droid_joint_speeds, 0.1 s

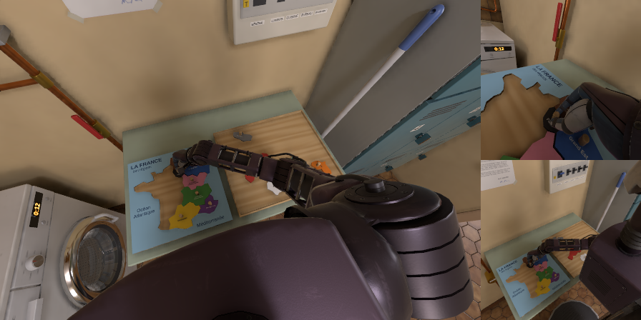R joints 30 14 -60 83 32 -44 39, 455 107 911, -17 40 -90, 92 40 0, 2, tips 14 29 105, 13 49 106, 6 38 53, -9 35 47, -18 35 43. Torso joints 845. Camera 110 -23 1546, 43 -15 -89, -34 -94 0

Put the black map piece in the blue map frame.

[0.00, 0.00, 0.00, 0.01, -0.01, -0.01, 0.01, 0.91, 0.001, -0.025, 0.000, -0.010, 0.026, 0.001, 0.000, 0.000, 0.000, 0.000, 0.000, 0.000, 0.000, 0.000, 0.000, 0.000]
